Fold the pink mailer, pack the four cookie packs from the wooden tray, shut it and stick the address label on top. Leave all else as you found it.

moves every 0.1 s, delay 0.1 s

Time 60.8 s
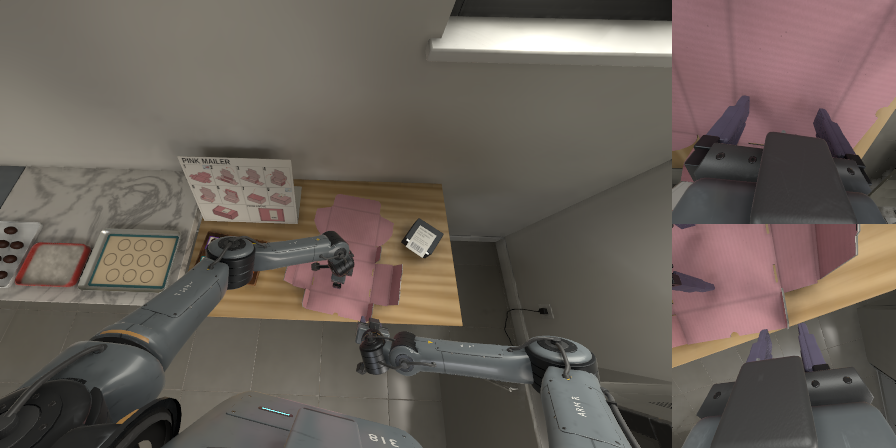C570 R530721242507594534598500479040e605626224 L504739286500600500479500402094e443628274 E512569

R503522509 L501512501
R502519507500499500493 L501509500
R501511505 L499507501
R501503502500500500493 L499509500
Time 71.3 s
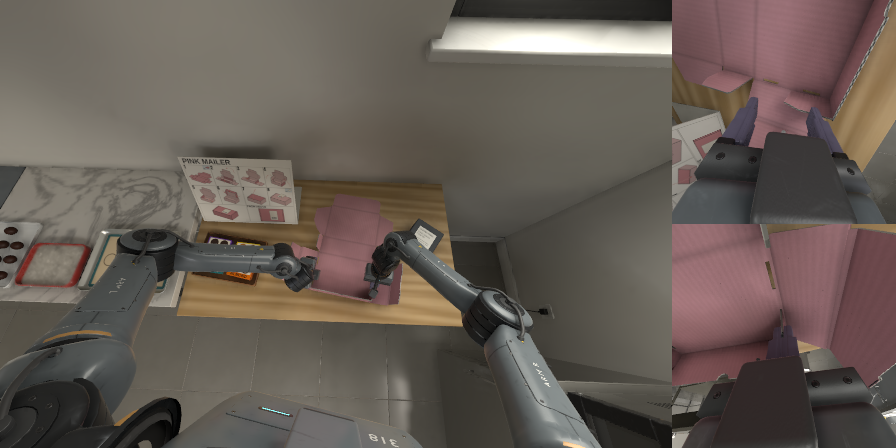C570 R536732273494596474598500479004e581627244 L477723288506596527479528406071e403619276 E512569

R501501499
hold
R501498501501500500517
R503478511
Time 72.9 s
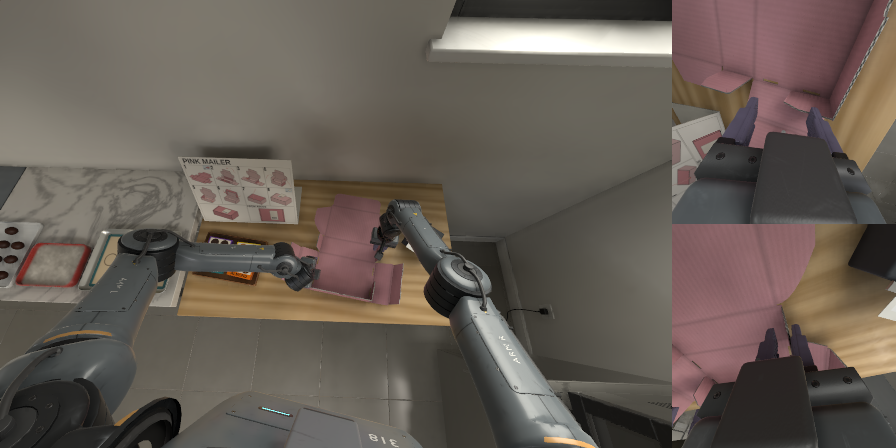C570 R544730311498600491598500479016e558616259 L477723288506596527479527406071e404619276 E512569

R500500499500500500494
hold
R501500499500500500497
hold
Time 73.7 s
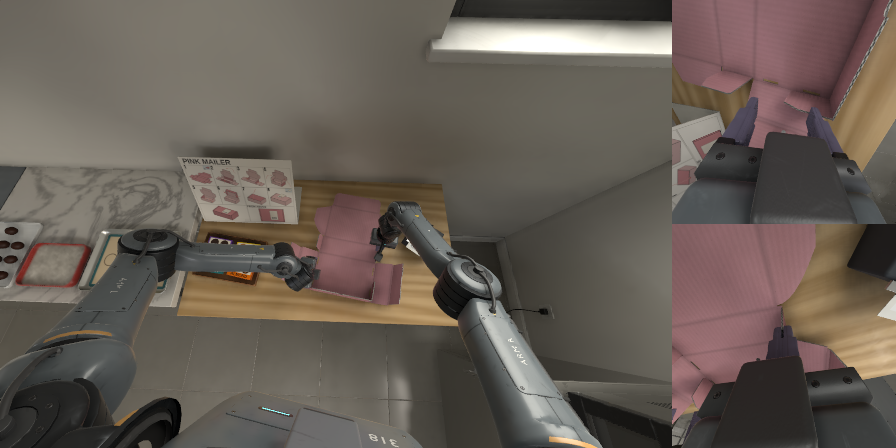C570 R544730310499600497598500480002e569618257 L477723288506596527479527406071e404619276 E512569

R500498494513501497500
R500497492518501496500
R500496490522501496500e545504474
R499496487525500495500e540502475
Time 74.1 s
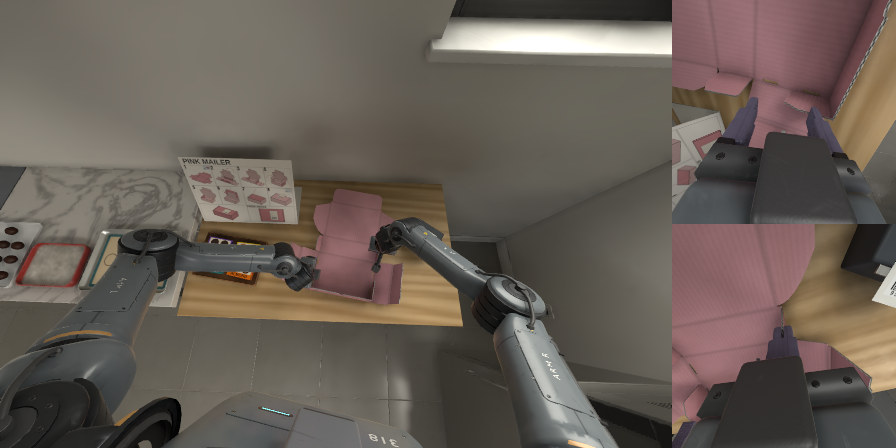C570 R543728308504598517598500480002e583620250 L477723288506596527479527406071e404619276 E512569

R498496484527500494500e531501478
R498497484520501496500
R499500490508500499500
hold
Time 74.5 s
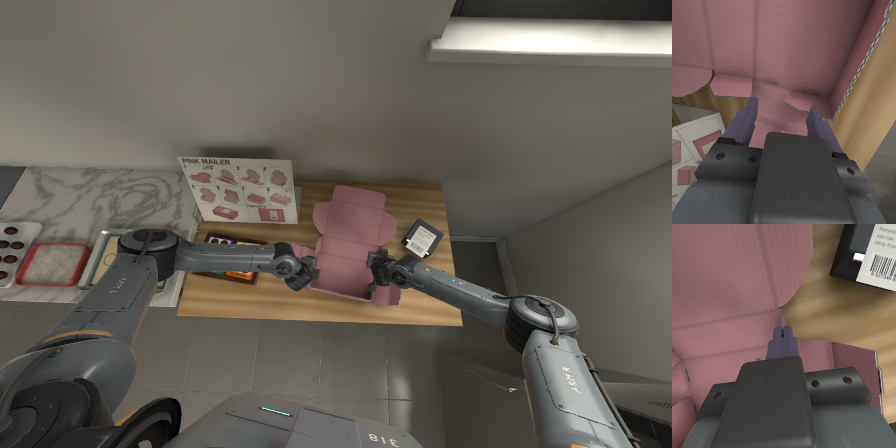C570 R543725303511587548598499478002e596620241 L477723289506596527479527406071e404619276 E512569

hold
R498501491500499501506
R496501484
R493502477
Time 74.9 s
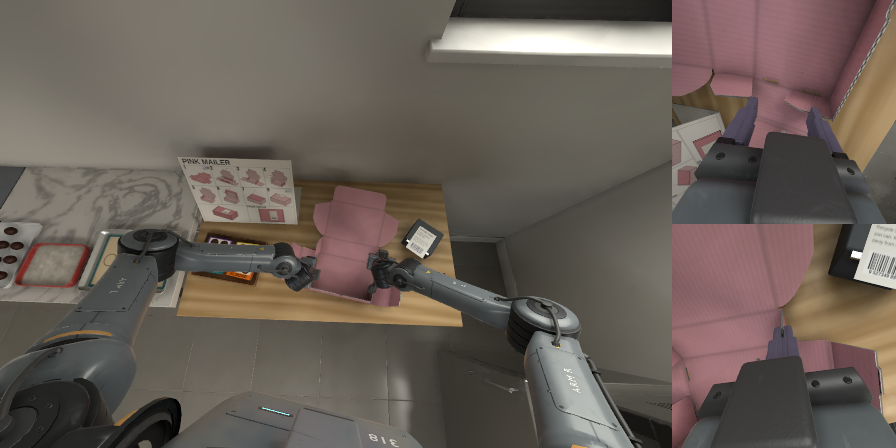C570 R543725301512587548597500477002e597621240 L477723288506596526479527406071e403619276 E512569

R490504473
R487507470498497502506e502502496
R487512469e500503498
R488516471e497505497
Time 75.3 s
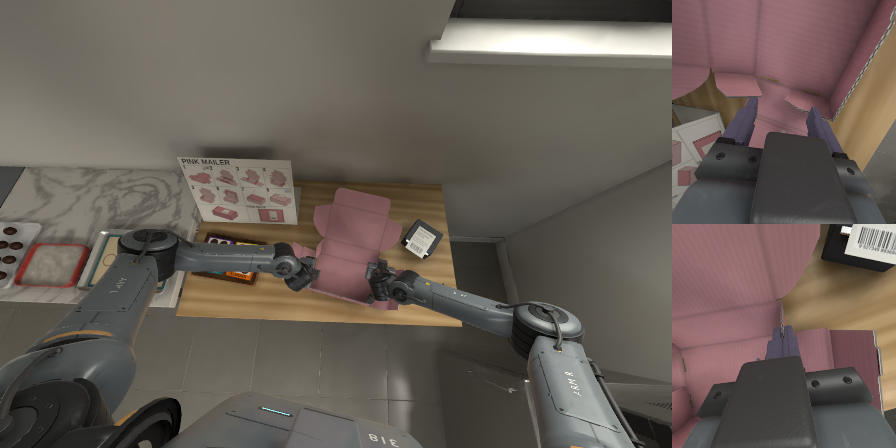C570 R541726292513586549597499476004e598621238 L477723288506596526479527406071e403619276 E512569

R489519473
R490520479
R491518484
R493513491
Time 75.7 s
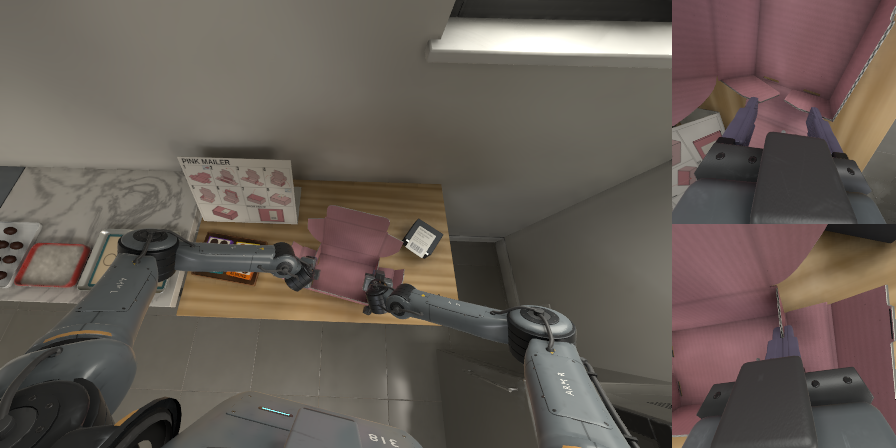C570 R539731284512586549597500476004e597623237 L477723288506596526479527406071e404619276 E512569

R495510495
hold
hold
R496509496
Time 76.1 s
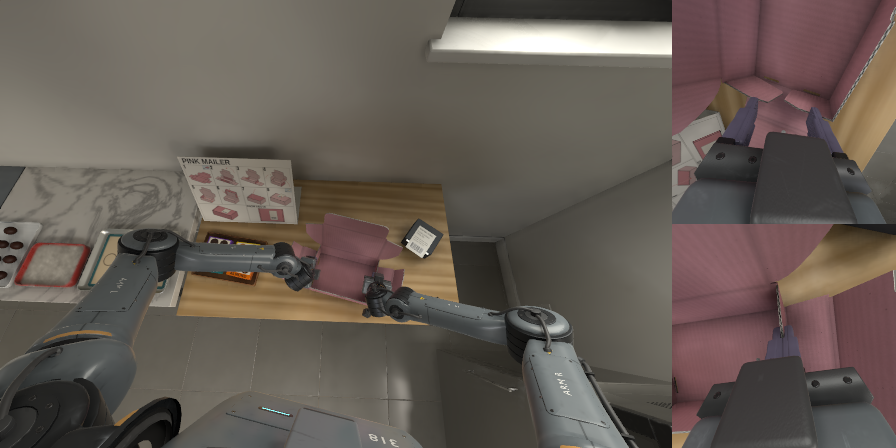C570 R539732283512587549597499477004e597624237 L477723288506596526479527406071e404619276 E512569

R495512493
R494514491
R494513492
R495510495
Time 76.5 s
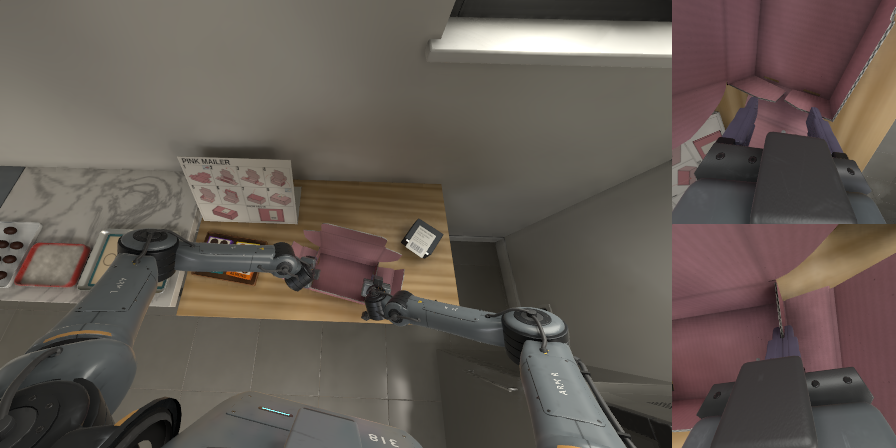C570 R538734281512586549597500477004e596625236 L477723288506596527479527406071e404619276 E512569

hold
hold
R496509496498497501490 L499511500494499502500
L499514500486499503500
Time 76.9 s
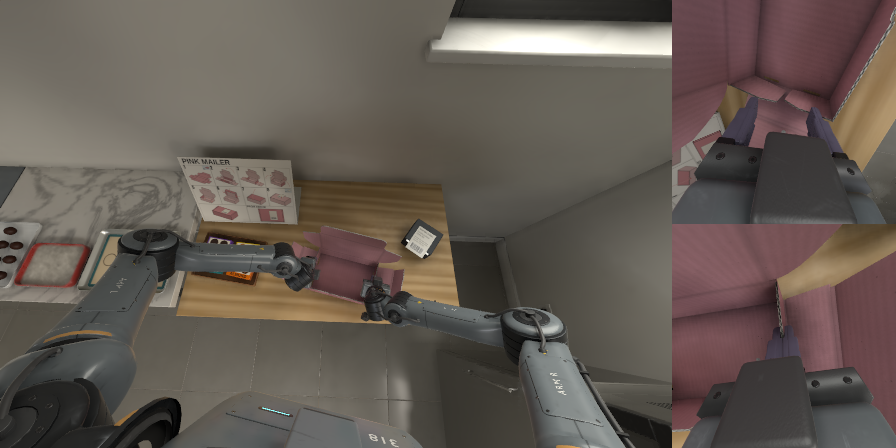C570 R538734280512586549597499477004e596625236 L477724289505598521479522405071e405619276 E512569

L499515500484499504500
R496508497 L499514499486499503500
R497506498 L498511498492499502500
R498503499498498501513
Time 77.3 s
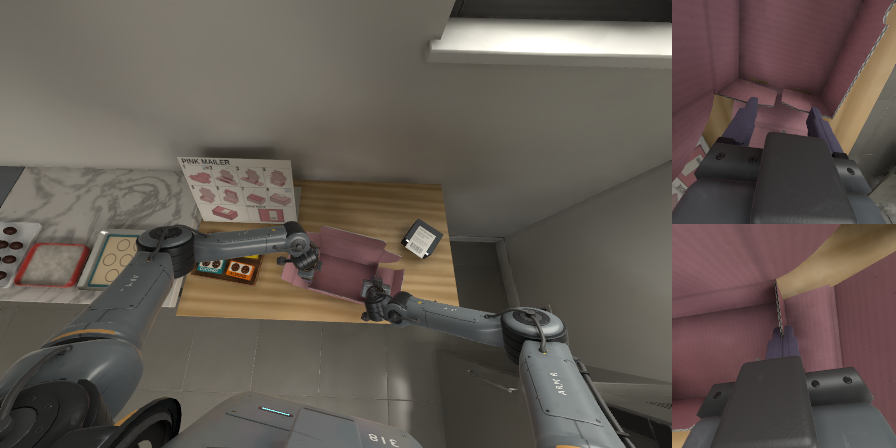C570 R538734280512586549597500477003e596625236 L478726289500600500479500402071e412620279 E512569

hold
L497509498
hold
hold
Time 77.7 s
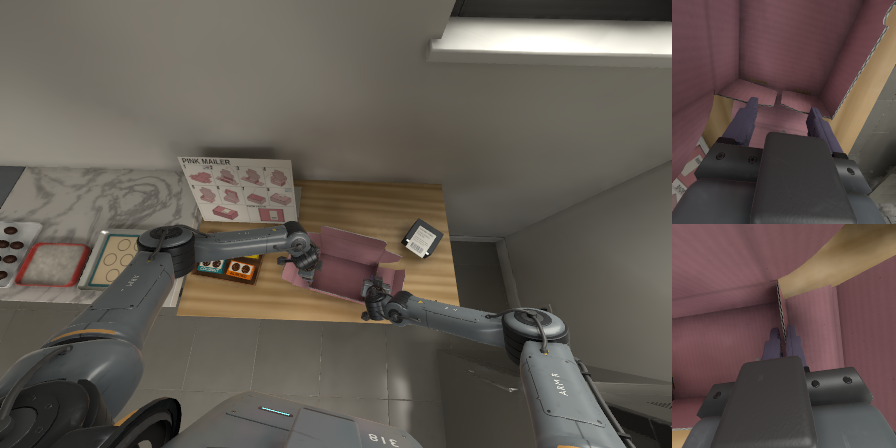C570 R538734281511587548597500478016e596625236 L478726289501600501479501402071e412620278 E512569

hold
R501498497499499500500
R500476489498501500500e515491497
R501452481497504502514e530486488
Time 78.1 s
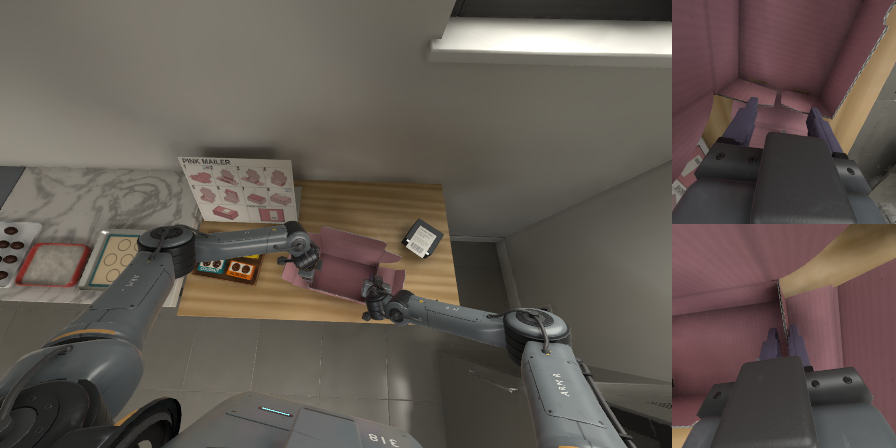C570 R538733279510588547598500478016e597625236 L478726289501600500479500402071e412620278 E512569

R507443481493502507500e541484472
R516446482487498513539e545480463
R533460484486496518500
R547475485487496522500
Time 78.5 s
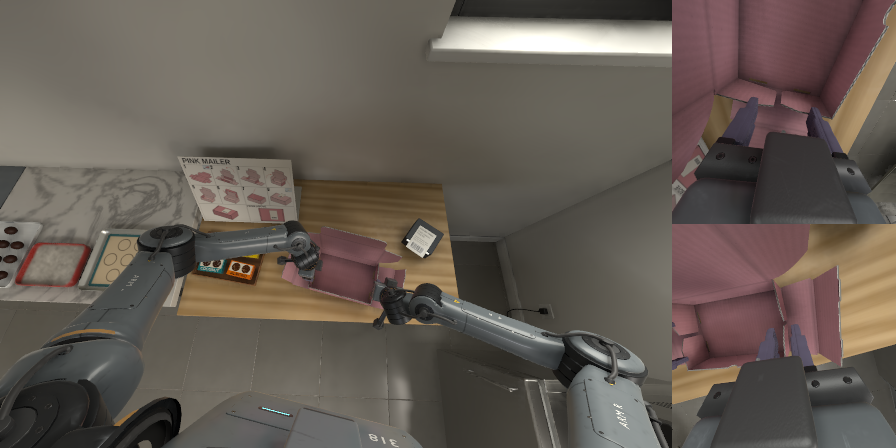C570 R545708271493594532596514478036e619613221 L478726289501600500479500402071e412620278 E512569

R554486486488496524500
R555494489489496524500
R549509491492497525500
R540526494495498525500
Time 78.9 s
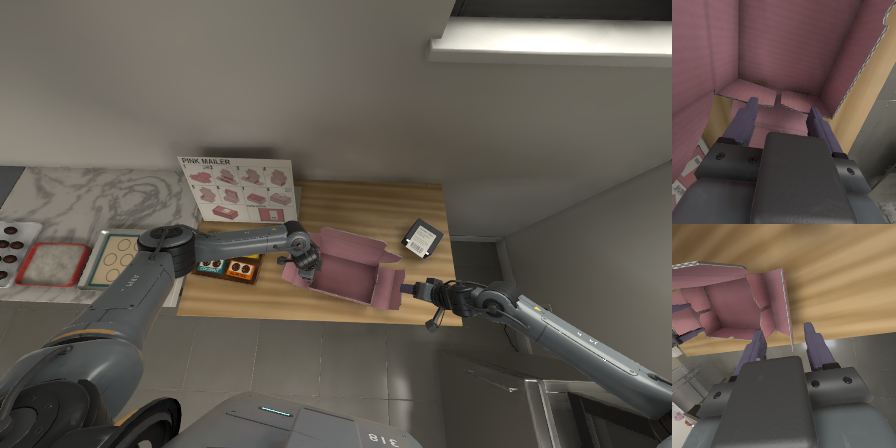C570 R568706266458589517587545479055e632598205 L478726289501600500479500402071e412620279 E512569

R522543497499498521500
R503553501503499517500
R486550503503500512500e474538518
R478538505502500508500e474532517
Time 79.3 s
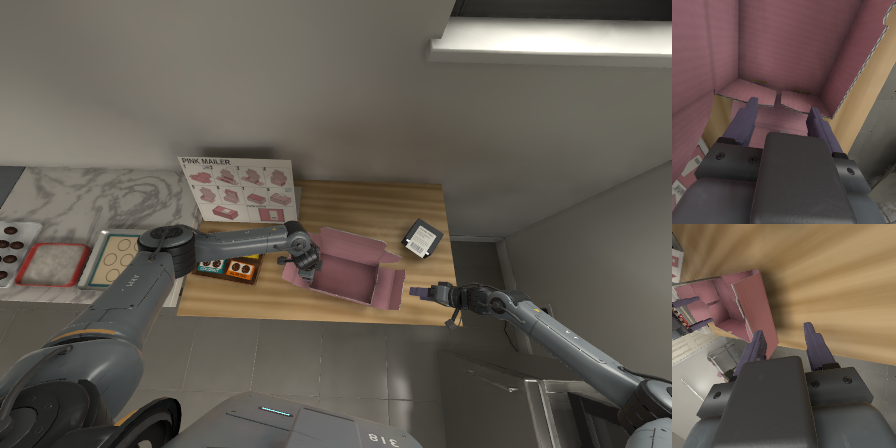C570 R571726266435574516572567481055e624611210 L478726289501600500479500402071e412620279 E512569

R471522508502500504500e480522512
R466510508501501501500
R467502509500501500500
R469498507500500501500
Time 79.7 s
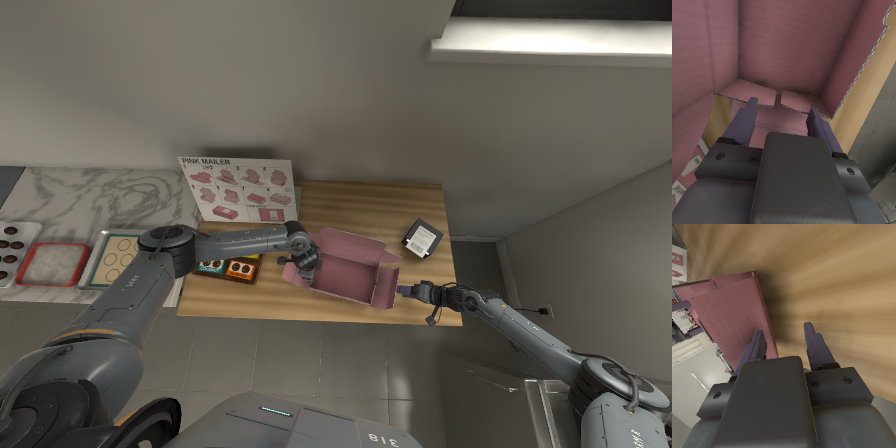C570 R559732269432571518569570482055e618618214 L478726289500600500479500402071e412620279 E512569

R472493507
R474489506
R474487506499500498500
R475488506499500496500
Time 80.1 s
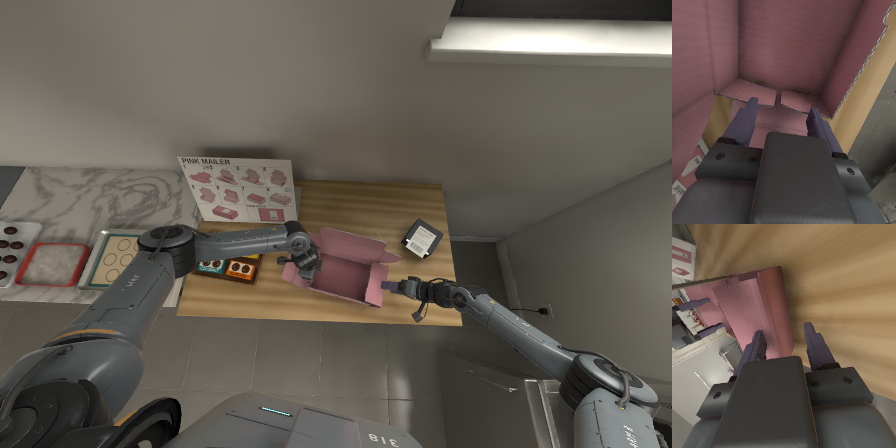C570 R546727273432571518569571482055e616620215 L478726289500600500479500402071e412620279 E512569

R476491505498500492500e498497511
R477494505497500489495
R480498505496500485500
R485502503496500482500
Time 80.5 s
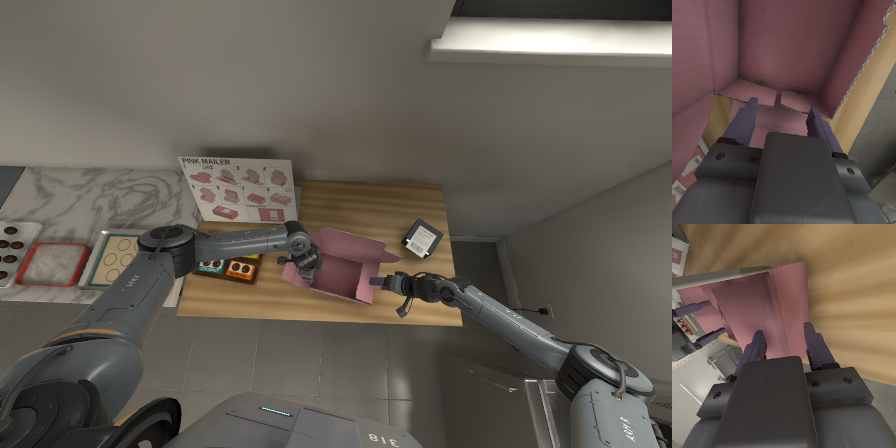C570 R537724275444582515579558479055e613619221 L478726289500600500479500402071e412620279 E512569

R491504503498500481500
R497506502500501480485
R501508501502501480500
R502508502505501482500
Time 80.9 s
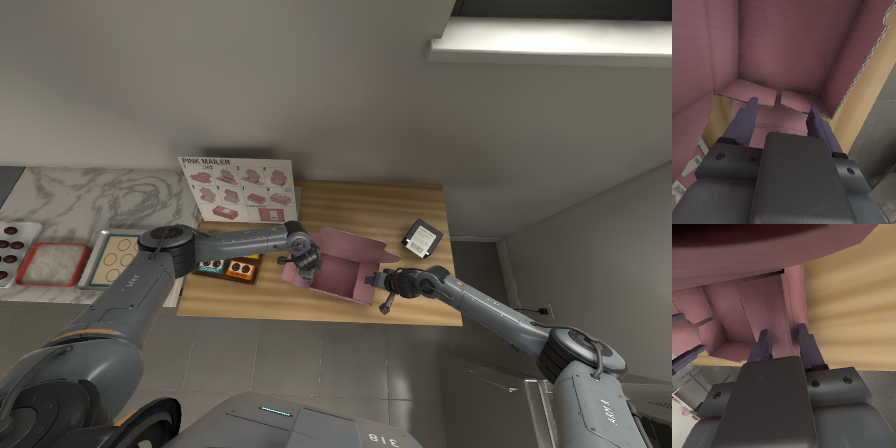C570 R534726276471594515592532478038e607621228 L478726289500600500479500402071e412620279 E512569

R504510503508502483500e488506508
R505511503510502484486e489507505
R506511503513502486500e491507501
R503510504515502489490e492506500
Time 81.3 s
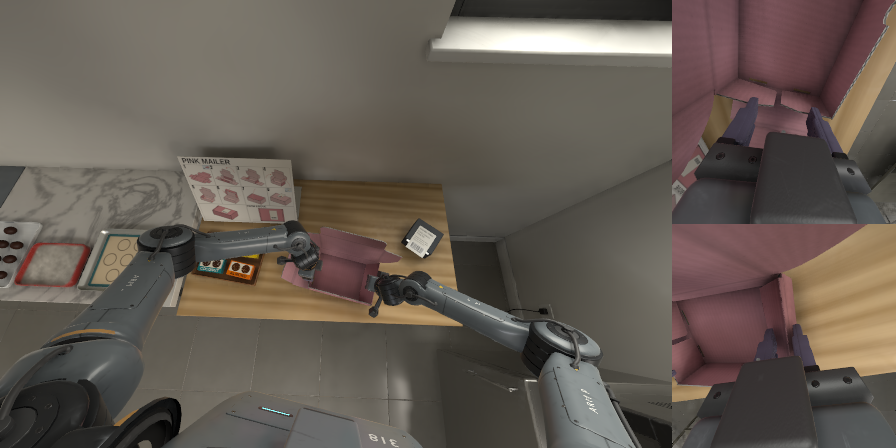C570 R536730278494595530597513478024e603624230 L478726289500600500479500402071e412620279 E512569

R505511504516502490488e491505503
R505512505517502491500e487506508
R505514506518502492500e480506513
R507514505517502493500e475507515
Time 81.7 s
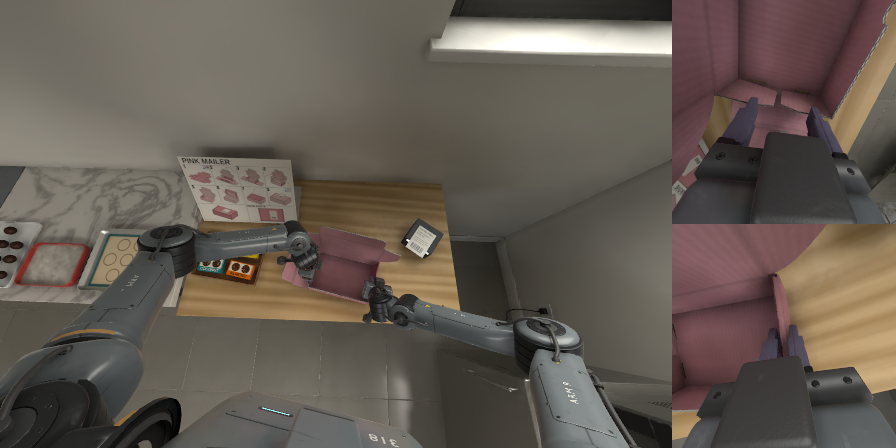C570 R538733279508584553597505477015e598625233 L478726289500600500479500402071e412620279 E512569

R507510503510502494500
R507510501503503494500
R508509500500503495500
R508509499499503496500
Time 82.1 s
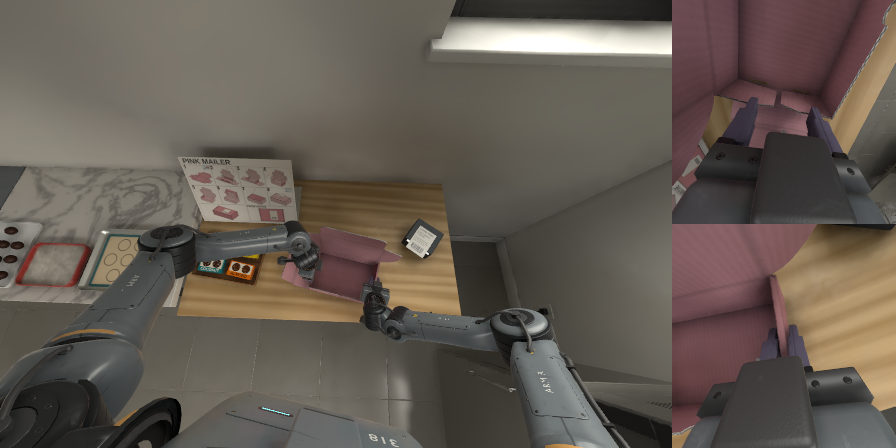C570 R538735280516579560597500474015e592628235 L478726289501600500479500402071e412620279 E512569

R507511499
R506513499
R506514499499500498507
R506515499
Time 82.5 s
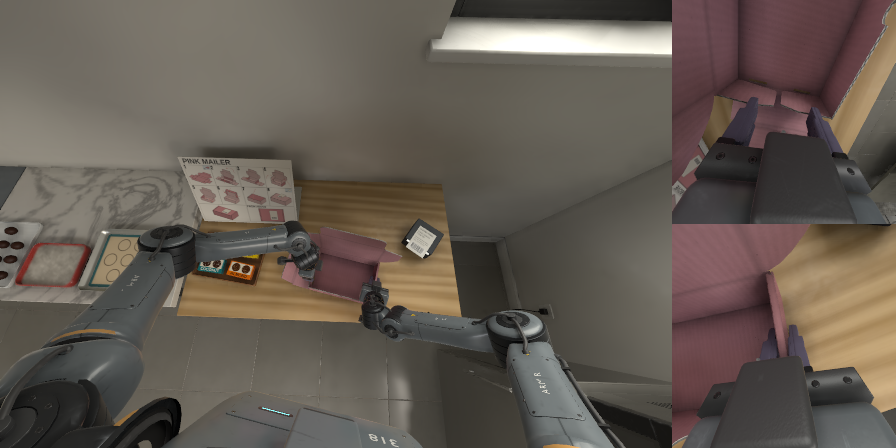C570 R539737280517580558596499473015e591629234 L478726289501600500479500402071e412620278 E512569

R506517499
R506518499
hold
hold
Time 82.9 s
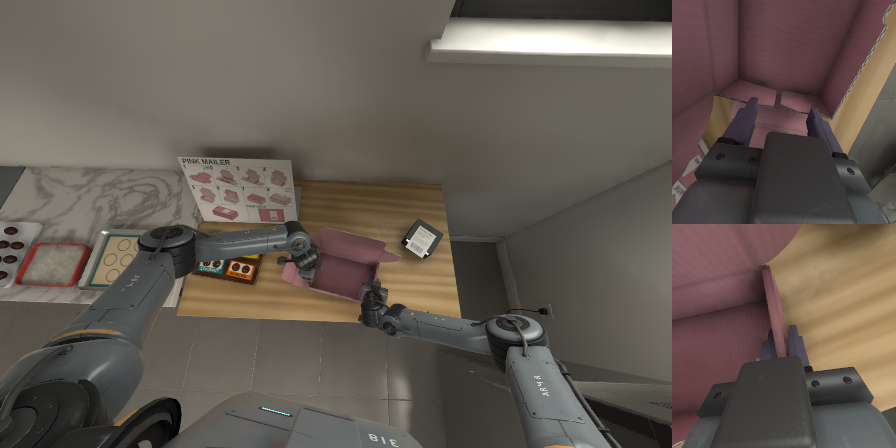C570 R539739280517581556596499472015e591630233 L478726289501600500479500402071e412620278 E512569

R504507501504500497500
R503501501
R502500501
hold
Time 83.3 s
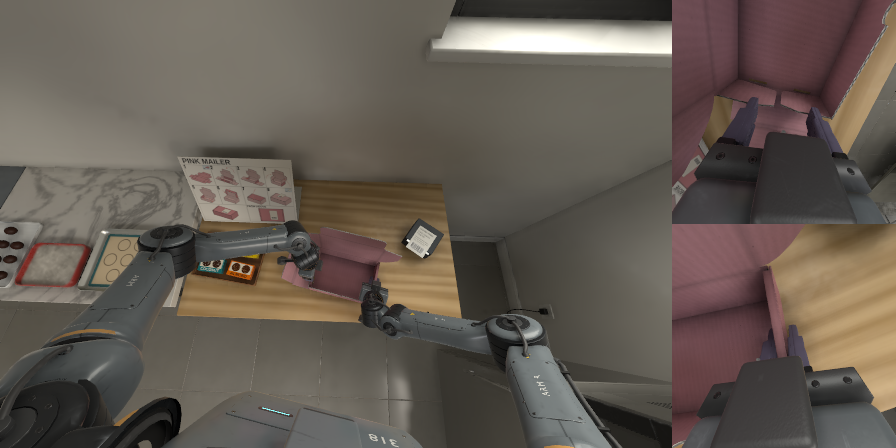C570 R539738280518580557596498473015e591630233 L478726289501600500479500402070e412620279 E512569

hold
L497502499
L497494499500498500460
L495478499499486498500
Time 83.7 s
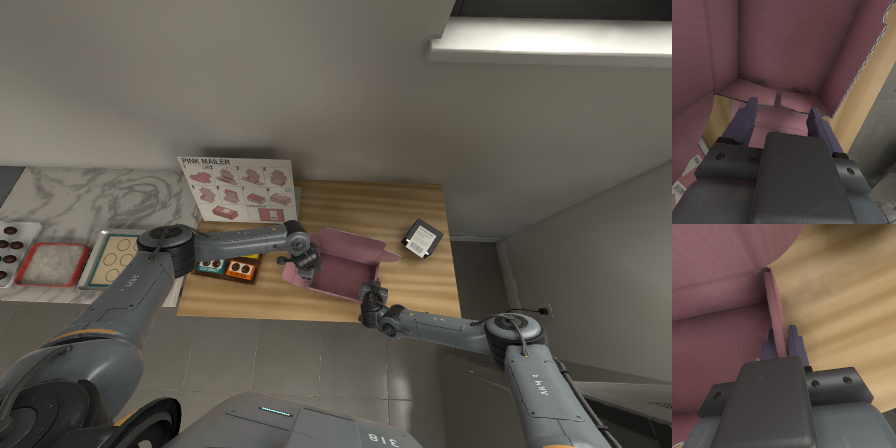C570 R539738280518580557596498472015e591630234 L477725289501600500481500402072e411620279 E512569

L493462500497473495483e473488499
L487460503494465493500e465485495
L481464504492462493500e461485490
L474475506490463492500
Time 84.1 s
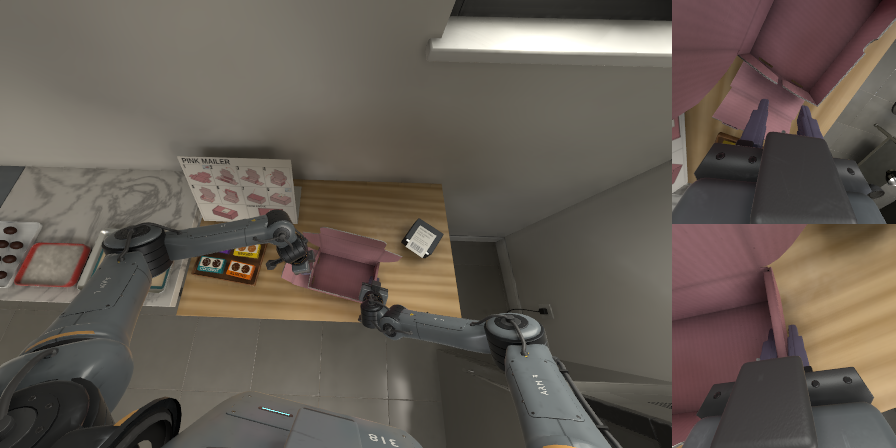C570 R539738280518580557596498472015e591630234 L472708290511599495529492405030e397614276 E512569

L468486508488465491500
L465493510487467491500
L465496512487469490500
L465497512487469490500
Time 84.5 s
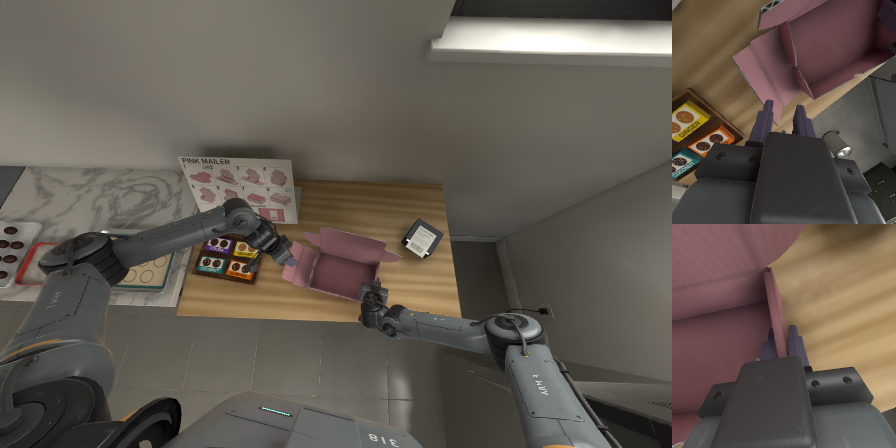C570 R539738280518580557596498472015e591630234 L457703294529595487569469434042e380608267 E512569

L465500512487470490500
L470514511487473488500
L476529509488478486500
L488544505491487486500
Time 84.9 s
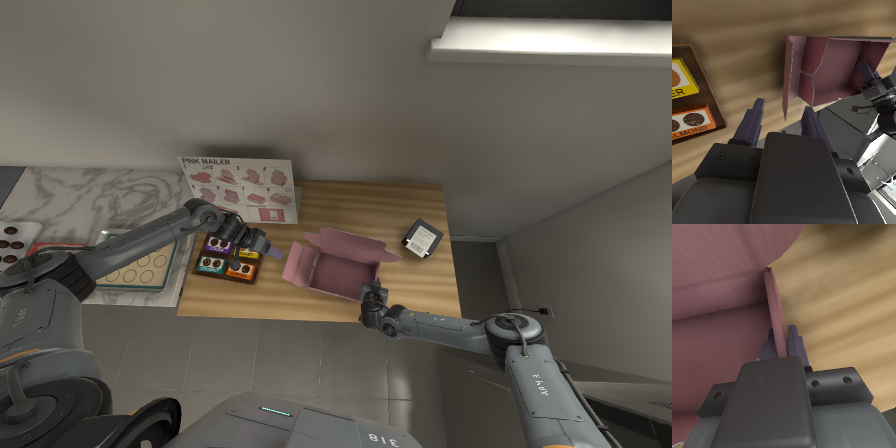C570 R539738280518580557596498472015e591630234 L445707299549586485581449471055e373606260 E512569

L500553502495496486500
L513549498497500488500
L521538495498500492500
L529523493
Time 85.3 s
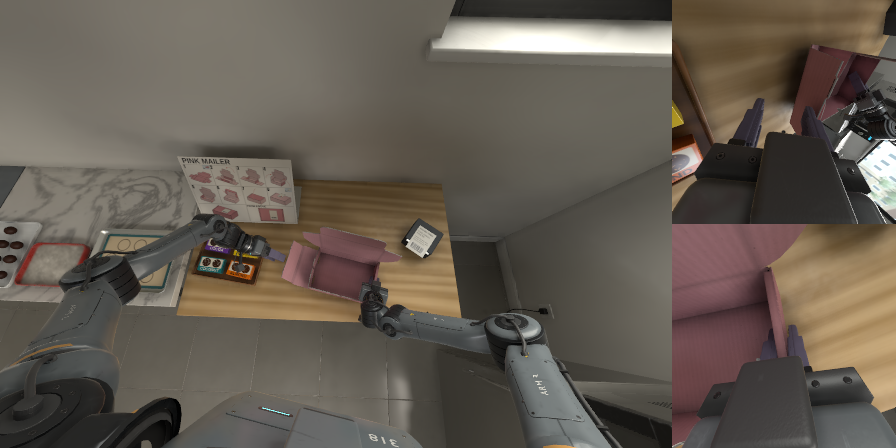C570 R539738280518580557596498472015e591630234 L448729299567572482570431482055e389622263 E512569

L534511491500500499500e512510499
L533503491e506506498
L531499491500500499500e505505497
L528494492
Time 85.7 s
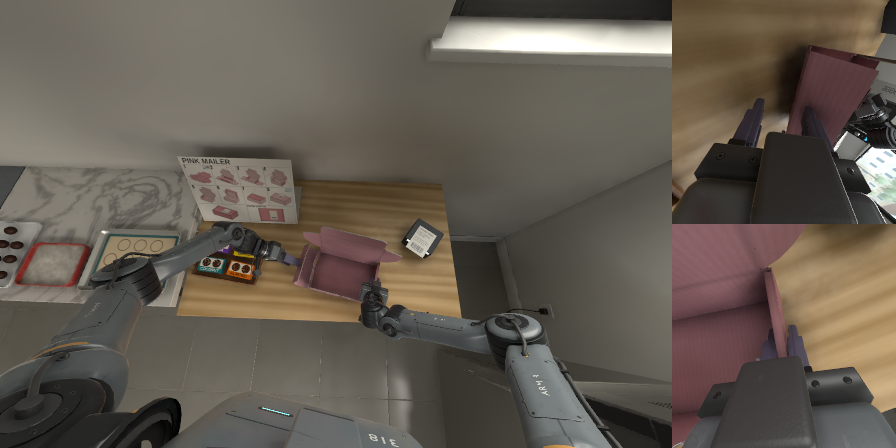C570 R539738280518580557596498472015e591630234 L462731295568571482568429482055e393625262 E512569

L526490492
L526488492500500502500
L525488492501500504500
L523491493502500507500
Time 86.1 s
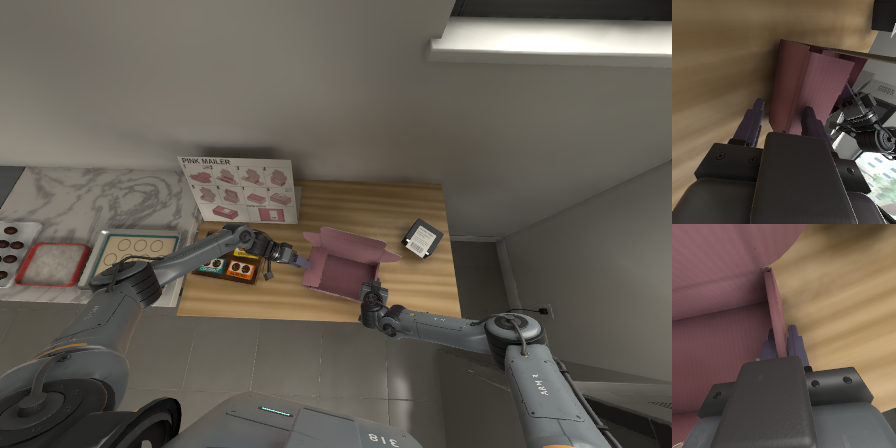C570 R539738280518580557596498472015e591630234 L473726292567572482570431481055e392626260 E512569

L522494493502500510495
L520497495504500514500
L516501496505500518500
L510504498507500518500
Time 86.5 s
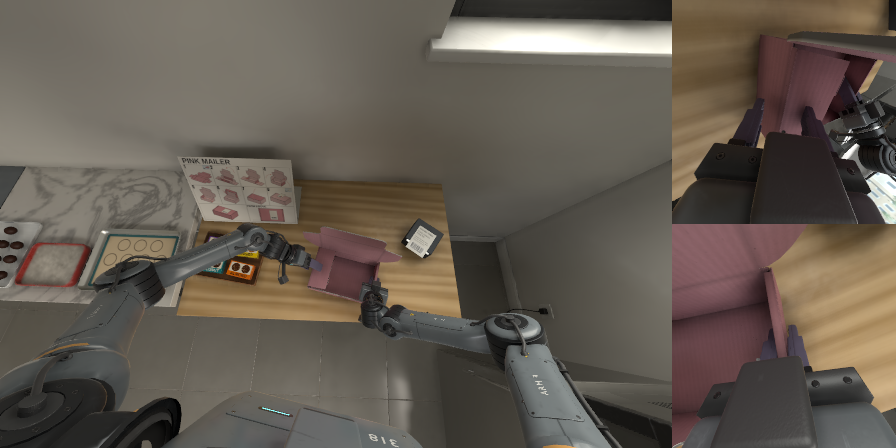C570 R539738280518580557596498472015e591630234 L482725290551585487582448478050e395627262 E512569

L504506500510499517488
L500508502512499516500
L501508502513499514500
L499510504515498511500e506504499
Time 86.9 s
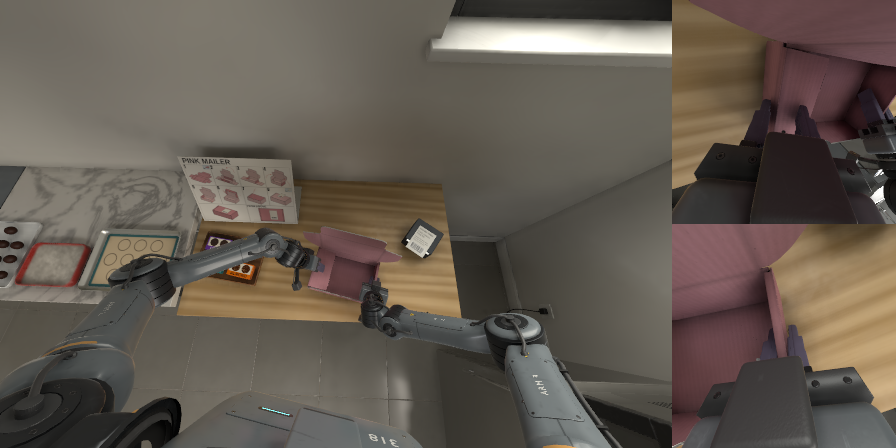C570 R539738280518580558596498472015e591630234 L483727291529596503592473473038e399628263 E512569

L498511505516498509490
L497511506518498506486
L499511505519498503484
L498511505519498501500
